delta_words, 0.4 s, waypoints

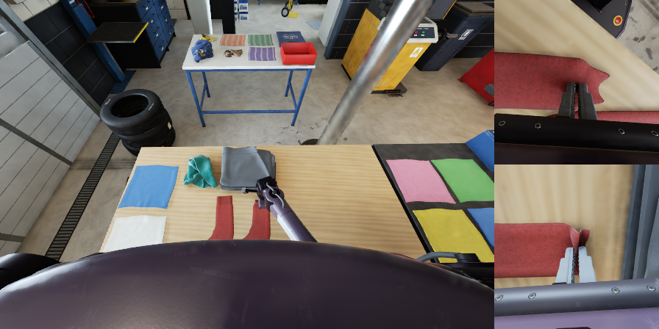R 76 825 286, 0 100 1, 0 -1 100, 6. L -81 825 28, 0 100 0, -85 0 -52, 5. Base. Head 0 58. Camera 1639, 0 85 53, 100 0 0

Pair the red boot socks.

R right 1 down 4 near 6 tipaway 0 open 2 L right 4 down 1 away 2 tipaway 0 close 5 B500500500
